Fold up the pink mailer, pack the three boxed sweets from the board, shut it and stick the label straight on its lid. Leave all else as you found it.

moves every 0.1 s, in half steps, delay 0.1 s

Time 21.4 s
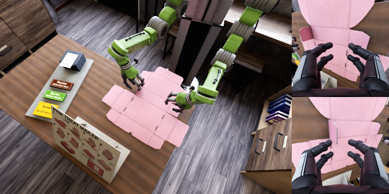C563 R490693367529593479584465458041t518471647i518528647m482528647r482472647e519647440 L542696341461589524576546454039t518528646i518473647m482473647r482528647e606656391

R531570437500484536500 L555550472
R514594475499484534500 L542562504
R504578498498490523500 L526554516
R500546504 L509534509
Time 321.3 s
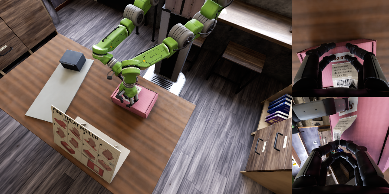C563 R485692376574550455458587527000t519493646i518504646m482505646r482495646e484647465 L476696347487598484422500562024t518520647i518480647m482480646r482520646e544632405

hold
L504516503
L509516509
L513516516
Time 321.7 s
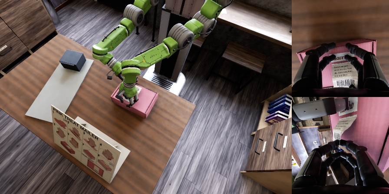C563 R485692376574550455458587527000t519493646i518504646m482505646r482495646e484647465 L476696347487598484422500562024t518520647i518480647m482480646r482520646e544632405

L516516523m500500502
L517516525
L517516525
L516516523
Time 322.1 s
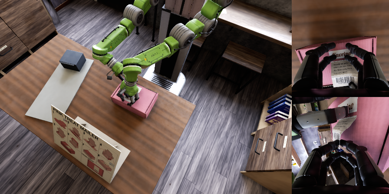C563 R485692376574550455458587527000t519493646i518504646m482505646r482495646e484647465 L478696349487598484422500562024t518520647i518480647m482482646r482520646e547634408

L513518518m500497502r500500501
Lm500496502
hold
Lm500495503
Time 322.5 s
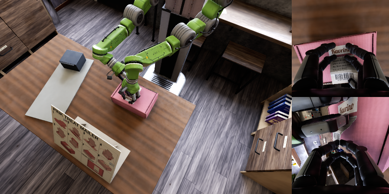C563 R485692376574550455458587527000t519493646i518504646m482505646r482495646e484647465 L479696352486598483422500562024t518520647i518480647m482483646r482519646e548635410

hold
Lm500494503
Rt500510495i501486492m500486493r500514493 Lr500501501
R501496502t500503499i500495498m500495498r500505498 Lm500493503
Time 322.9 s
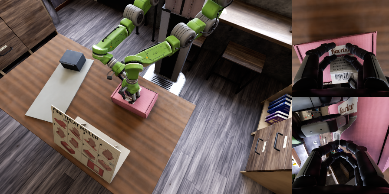C563 R485692376574550455458587527000t519493646i518504646m482505646r482495646e484647465 L479696352487598483422500562024t518520647i518480647m482483646r482519647e548634410

R501494502t500499500i500501500m500501500r500499500 Lm500492503
Rt500499500i500501500m500501500r500499500
R502494499t500498500i500502500m500502500r500498500 L507518505m500491503
R502494499t500498500i500502500m500502500r500498500 Lr500502501
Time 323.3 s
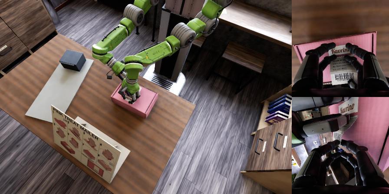C563 R485691376574550455458587527000t519491647i518506647m482507646r482493646e484647466 L479696352487598483422500562024t518520647i518480647m482482646r482519647e548634410

R503494501t500494500i500508500m500505500r500495500 Lm500490503
R501494502t500489500i500516499m500511500r500489500
R501494502t500486500i500522499m500515500r500485500 Lr500503501
R500494500t500491500i500520498 Lm500489503
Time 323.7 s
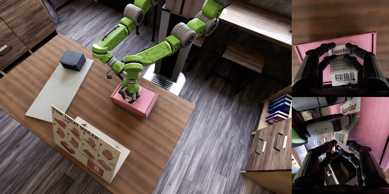C563 R485690376574550455458587526017t519482647i518515646m482515646r482485646e484646466 L479696352487598483421500562024t518520647i518480647m482482646r482519647e548634410

R498496501i500516499
Ri500510499
Ri500506500 Lm500489503r500503501
Ri500503500
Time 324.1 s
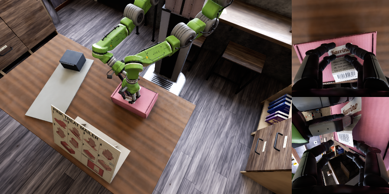C563 R486690376574550455458587526039t519476647i518531646m482524646r482476646e484646465 L479696352487598484421500562024t518520647i518480647m482481646r482520647e548634410

R497498504501500502500i500501500
R503494510i500499500
R507492519i500497500 Lm500489503
R512490523i500496501
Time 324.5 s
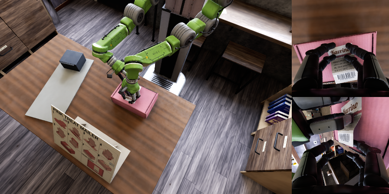C563 R486689377574550455457587526039t519476647i518531646m482524646r482476646e485646466 L479696352487598484421500562024t518520647i518480647m482481646r482519647e548634410

R513490522i500495500
R513490525i500493499 Lm500489503r500503501
R507488528t500496500i500495498m500504500r500496500 Lm500489503
R482478531i500494498 Lr500501501
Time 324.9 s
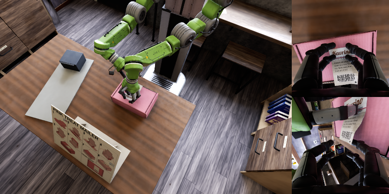C563 R488687381574550454457587526041t519476647i518532648m482524646r482476646e488646470 L479696353487598485422499562024t518520647i518480647m482480646r482522647e548634410

R453466530i500493498
R433462518i500491497 Lr500496500
R426464499i500490497 Lr500493500
R426470481i500499500 Lm500494502r500492499
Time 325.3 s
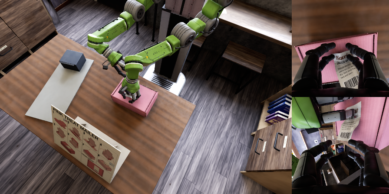C563 R478681385574550454457587526038t519472647i518526646m482528646r482472646e485643470 L479696353487598485422499562024t518520647i518480647m482476647r482526647e548634410

R428474471i500502501 Lm500495502r500492499
R428476469i500503501 Lm500496502r500492499
R434476471 Lm500497502r500493499
R459484480 Lm500497502
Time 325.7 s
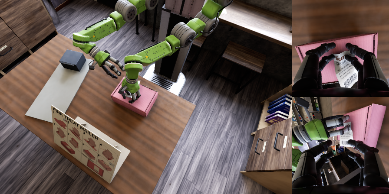C563 R463675380574550455458587526039t519472647i518527646m482528646r482472646e473638461 L479696353487598484422500562024t518520647i518480647m482477647r482521647e548634410

Lm500497502
Lm500498502r500495499
hold
Lm500499502
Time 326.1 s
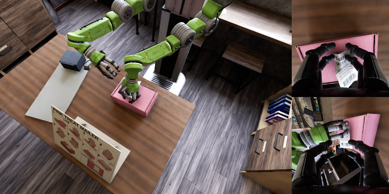C563 R459674378574550455457587527040t519472647i518528647m482528646r482472646e469636458 L479696353487598484422500562024t518520647i518480647m482477647r482520647e548634410

Lm500499502
R501500497 Lm500500502
R503502496
R503502496 Lm500500502
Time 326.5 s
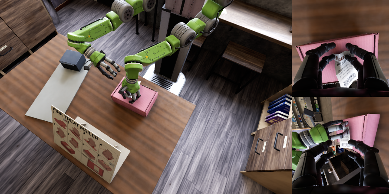C563 R459674378574550455457586527040t519472647i518528647m482528646r482472646e469636458 L480696353488598484422500562024t518520647i518480647m482478647r482520646e548634410

Lm500500502
Lm500500502r500497500
hold
Lr500498500
